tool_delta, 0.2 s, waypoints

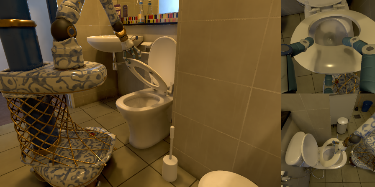R -49 210 1254, 41 88 23, 6 23 -97, 74, tips 0 -43 147, 37 21 147, -42 26 146. Camera 940, 0 36 93, 100 1 0

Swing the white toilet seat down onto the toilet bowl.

R498499502500500501498t500499500i501501500m502494500
